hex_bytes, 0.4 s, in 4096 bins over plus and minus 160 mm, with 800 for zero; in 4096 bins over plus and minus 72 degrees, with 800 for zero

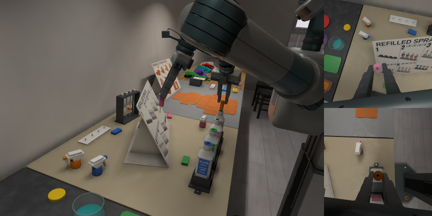R 335 331 1038, 16 94 31, 88 0 -48, 25. L 27 243 788, -34 94 -1, -2 0 100, 25. Base. Camera 563, 3 36 93, 100 -9 0

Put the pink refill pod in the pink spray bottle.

77B7FC95C800800800D4E800800800800800800D4F800800800
